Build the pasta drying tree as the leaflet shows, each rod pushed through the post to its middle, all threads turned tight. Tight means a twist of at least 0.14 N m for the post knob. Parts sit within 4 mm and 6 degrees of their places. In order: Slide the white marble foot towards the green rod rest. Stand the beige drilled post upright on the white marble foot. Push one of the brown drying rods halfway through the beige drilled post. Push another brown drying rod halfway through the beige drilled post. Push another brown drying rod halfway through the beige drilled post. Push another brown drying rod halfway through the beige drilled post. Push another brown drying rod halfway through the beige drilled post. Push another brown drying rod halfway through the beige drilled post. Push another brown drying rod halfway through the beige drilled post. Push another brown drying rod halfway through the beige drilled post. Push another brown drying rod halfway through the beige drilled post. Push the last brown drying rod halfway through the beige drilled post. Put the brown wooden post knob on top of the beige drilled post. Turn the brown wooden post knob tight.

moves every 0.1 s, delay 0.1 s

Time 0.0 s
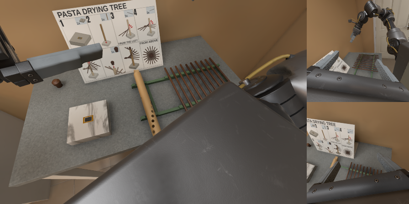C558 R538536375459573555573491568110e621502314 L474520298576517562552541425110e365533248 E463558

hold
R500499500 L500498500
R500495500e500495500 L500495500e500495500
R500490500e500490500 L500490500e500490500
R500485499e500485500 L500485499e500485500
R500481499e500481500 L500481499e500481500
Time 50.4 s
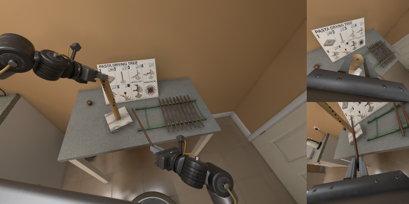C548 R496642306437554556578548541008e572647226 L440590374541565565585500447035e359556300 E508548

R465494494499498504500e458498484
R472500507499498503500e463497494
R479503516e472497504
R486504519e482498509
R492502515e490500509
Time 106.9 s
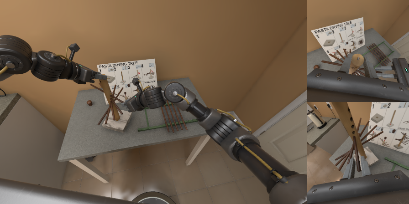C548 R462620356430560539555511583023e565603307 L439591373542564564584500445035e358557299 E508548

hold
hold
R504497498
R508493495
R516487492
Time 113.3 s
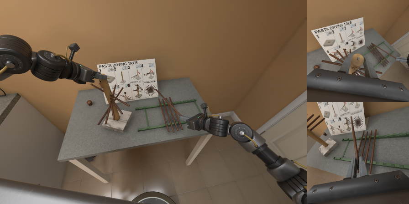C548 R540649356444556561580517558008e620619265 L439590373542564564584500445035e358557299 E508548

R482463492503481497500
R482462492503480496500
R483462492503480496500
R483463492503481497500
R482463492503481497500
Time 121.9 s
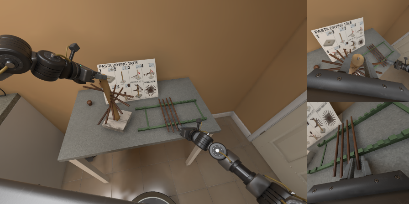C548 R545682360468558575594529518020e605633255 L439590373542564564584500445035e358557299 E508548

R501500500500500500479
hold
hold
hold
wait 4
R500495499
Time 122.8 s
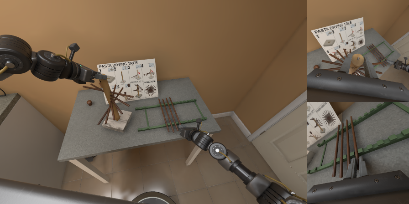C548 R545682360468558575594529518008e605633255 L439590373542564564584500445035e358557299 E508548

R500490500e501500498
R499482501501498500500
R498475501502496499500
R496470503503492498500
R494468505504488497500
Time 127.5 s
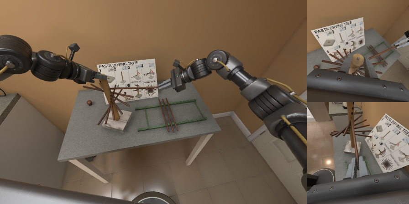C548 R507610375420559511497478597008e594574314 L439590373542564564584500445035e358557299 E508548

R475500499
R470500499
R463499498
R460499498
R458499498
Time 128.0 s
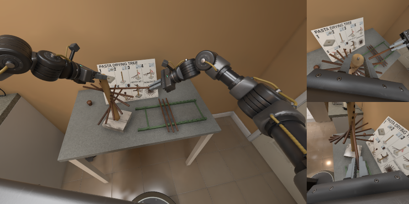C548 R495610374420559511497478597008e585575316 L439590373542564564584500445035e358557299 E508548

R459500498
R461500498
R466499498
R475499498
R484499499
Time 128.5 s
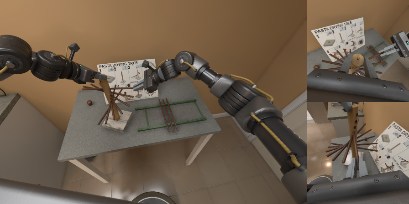C548 R473610373420559511497478597008e569573319 L439590373542564564584500445035e358557299 E508548

R493499499
hold
hold
R500499498499501501500 L501499499500502500500
R500499496498503501500 L500499499500504500500
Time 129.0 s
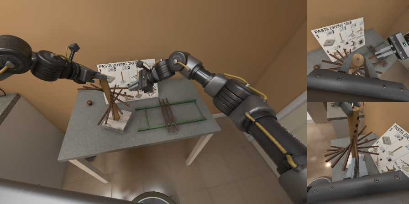C548 R468610373420559511497478597008e565573319 L439590373542564564584500445035e358557299 E508548

R500499493497506501500 L500499499500506500500
R500499490495508501500 L501499499500510500500
R500500487493510501500 L501499498500513500500
R499500485492512502500e507521494 L501499499500514500500
R498499484491514502500 L501499499501514500500
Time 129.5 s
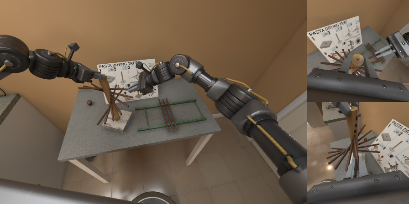C548 R468610370421559516508484598009e568577318 L439590373550565558576500435035e357557297 E508548

R497499484491514503500 L501499499501514500500
R497499485491514503500 L501499500501513500500
R496499485491514504500 L501499500501513500500
R495499485491514504500 L501499500501513500500
R495499485492514504500 L501499500501513500500
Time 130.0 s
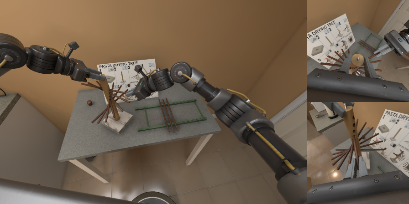C548 R467611363424560525529498596009e570586315 L440591373561565545560500420035e357558296 E508548

R494498486492515504500 L501499500501513500500
R493498486492515505500 L501499500501513500500
R493498487493514505500 L501499500501513500500
R492499487494514505500 L501499500501513500500
R492499488495514505500 L502499499501513500500
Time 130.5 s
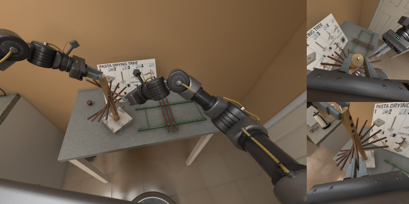C548 R463611356428560536553514583009e568593312 L440590372571565527536500407035e359557300 E508548

R492499488496514504500 L502499499501512500500
R493499491497511503500 L502499499500509500500
R495499494498507502500 L501499500500506500500
R499499497499503501500 L501499500501501500500
R501500500500500500500 L501499500501498500500
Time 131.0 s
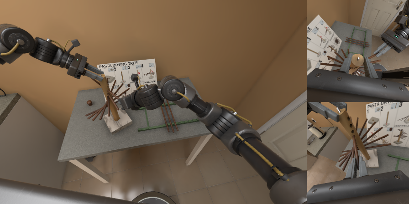C548 R460610351432558545567523571009e563597310 L440590372575565514518500402035e363556305 E508548

R502500501500498500500 L501499501500496500500
R502500502500498500500 L501499501500496500500
R502500501
R501500500500500500515
hold
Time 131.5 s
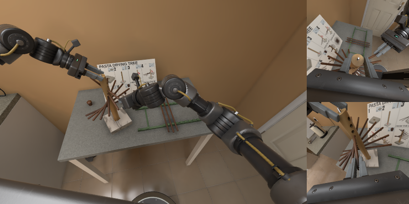C548 R460610352431558542564523573009e564597310 L440590372575565516521500402035e362556304 E508548

hold
hold
hold
hold
R504497498
R508494495
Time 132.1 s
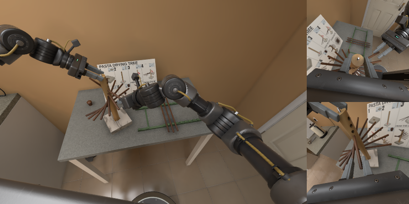C548 R460610352431558543564523573024e564597310 L440591372574565517522500402035e362556304 E508548

R515488491
R522485488500501500500
R529488487500502500500e519498500
R535497489500504500500e524504496
R538511494499506500500e529513490
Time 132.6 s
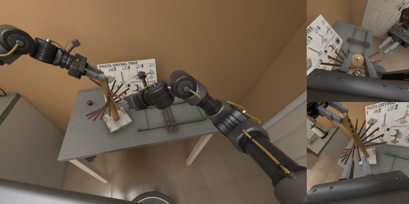C548 R469605348432558544566523572024e571595311 L440591372574565517522500402035e362556304 E508548

R540525499499508500497
R541534503499510501500
R542536504500511501500
R542537504500511501500
R541537503500510501500
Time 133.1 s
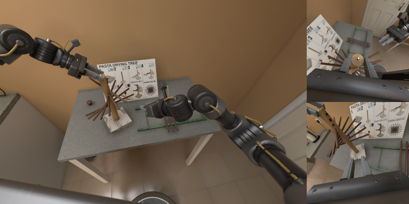C548 R490617347438558553575524561021e587607301 L440590372574565517522499402035e362556304 E508548

R541538504500511501500
R541537504500511501500
R542539504499511501500
R541537504500511502500
R542537504500511502500
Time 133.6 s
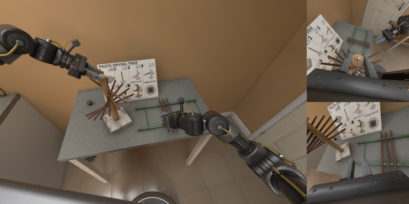C548 R511637350449558563585526545021e603621279 L440590372574565517522500402035e362556304 E508548

R542537503500511501500
R542537504500511501500
R541537504500511501500
R536537504500510501500
R530536504500509501500
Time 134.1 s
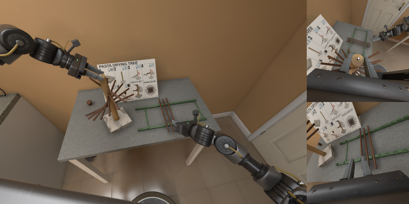C548 R531655352459558571591528530021e611627260 L440590372574565517522500402035e362556304 E508548

R520533505500507500500
R510528505500504500500
R501520505
R498513503
R498506501
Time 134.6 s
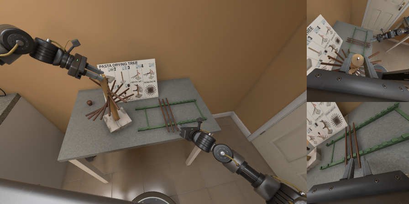C548 R542673354467558575594529519021e610631255 L440590372574565517522500402035e362556304 E508548

R499502500
hold
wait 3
R499499500
hold
hold
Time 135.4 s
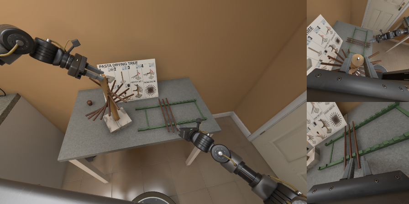C548 R541674355467558575594529519021e609631255 L440590372574565517522500402035e362556304 E508548

hold
R499502502
R497505505500501500500
R495508507
R494511507
R494513504
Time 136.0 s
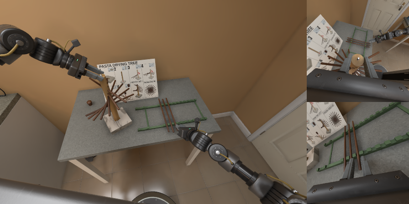C548 R540676357468558575594529518021e606632256 L440590372574565517522500402035e362556304 E508548

R495513501
R497511499
R498508499
hold
hold
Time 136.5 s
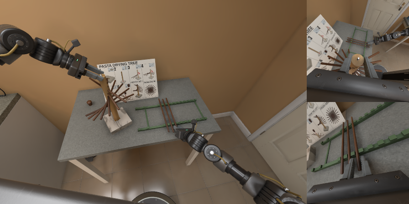C548 R537682358468558575594529518021e603634257 L440590372574565517522500402035e362556304 E508548

hold
R501500499500500500479
hold
hold
hold
hold
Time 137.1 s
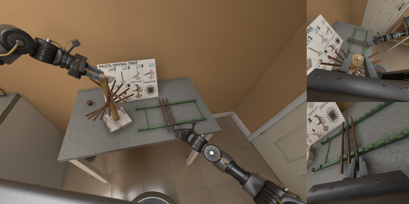C548 R537682358468558575594529518009e603634257 L440590372574565517522500402035e362556304 E508548

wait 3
R500495500
R500490500
R499480499501499500500e505498500
R497472498501496499500e509495501
R495463496502492498500
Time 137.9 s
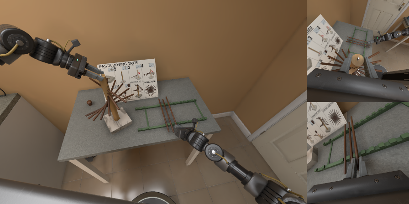C548 R537678358468557575594529518008e604633257 L440590372574565517522500402035e362556304 E508548

R493458494502488497500
R491455492503484497500
R489454491504481496500
R488453490504480496500
R488454490503480496500
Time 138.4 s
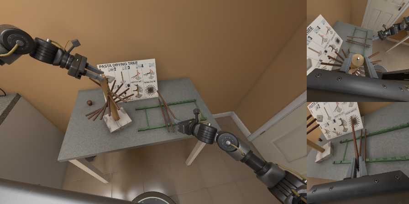C548 R532654354452556568587521544008e614625263 L440590372574565517522500402035e362556304 E508548

R489454490503480496500
R489453489503479496500
R489454488503480496500
R489454489503480495500
R489453489503480495500
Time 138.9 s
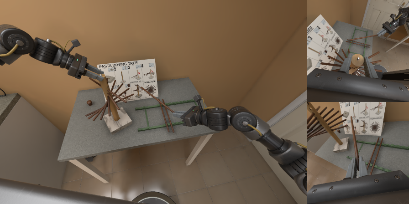C548 R527633349437556554571513570008e621609277 L440590372574565517522500402035e362556304 E508548

R489453489503480496500
R489455489503480496500
R487459491503482496500
R482469495503485497500
R476480500502489498500
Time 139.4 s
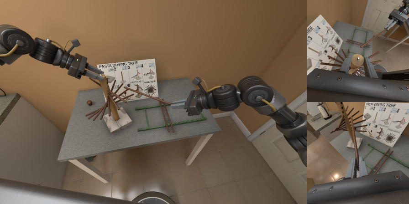C548 R522610344427559534544503590008e622591292 L440590372574565517522500402035e362556304 E508548

R473492505501494499500
R474499507
R480502506
R488501504
R494500502
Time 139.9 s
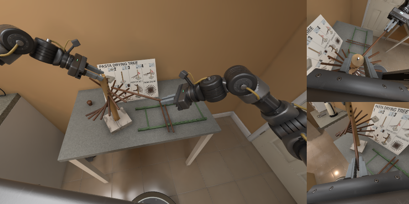C548 R509605346425560527534500594008e612587301 L440590372575565517522499402035e362556304 E508548

hold
hold
hold
R498500499
R495500500
R493500501
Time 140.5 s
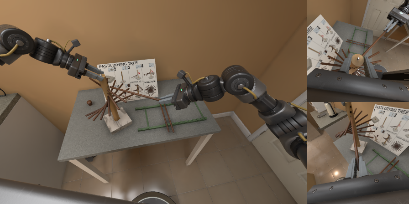C548 R507606347425560528534500594008e610587302 L440590372574565517522500402035e362556304 E508548

R492500502
R493500502
R494500502
hold
hold
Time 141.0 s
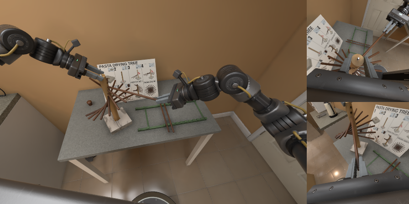C548 R504606348425560528534500594008e607587304 L440590372574565517522500402035e362556304 E508548

hold
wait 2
R497499500
R494499502
R488499504
R483500506
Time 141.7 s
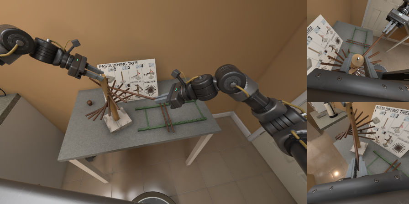C548 R503606348425560528534500594008e605587305 L440590372574565517522500402035e362556304 E508548

R476500508
R471499510
R466499511
R463499513
R460499514
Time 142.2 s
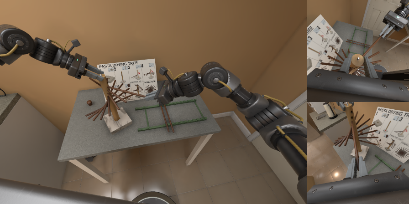C548 R491606352425560527534500594008e594586310 L440590372574565517522500402035e362556304 E508548

R460499514
R463499513
R467499511
R476499508
R485499505
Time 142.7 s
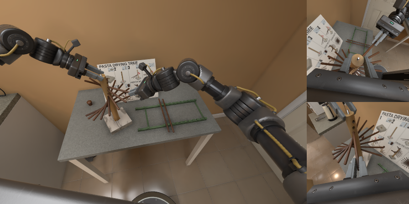C548 R471606360425560527534500594008e575582316 L440590372574565517522499402035e362556304 E508548

R494499502
R499499500500500500515
hold
hold
hold
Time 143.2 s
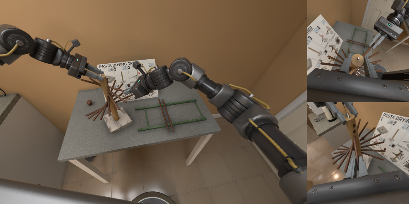C548 R465605362425560527534500594013e571581317 L440590372574565517522500402035e362556304 E508548

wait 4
R501500500
hold
hold
R501499499
hold
hold
R504497498
